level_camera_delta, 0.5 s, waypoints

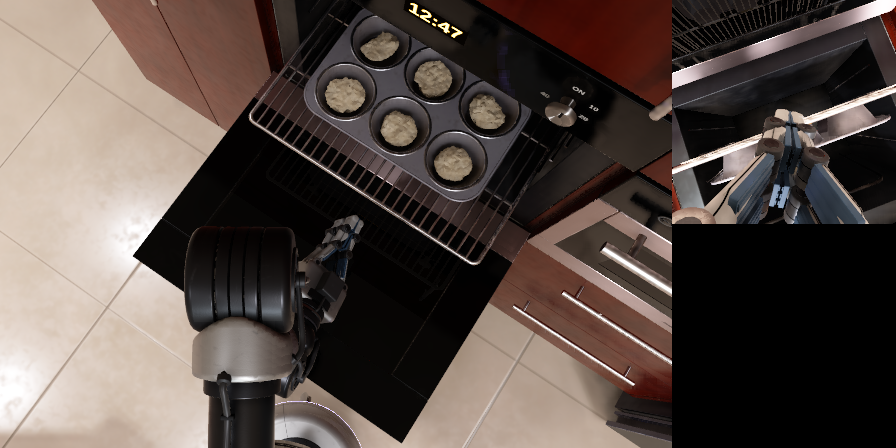R 15 1003 200, 40 38 84, -65 -53 55, 0. Camera 2083, 0 98 20, 100 0 0

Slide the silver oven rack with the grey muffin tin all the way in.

R524506537500500500501
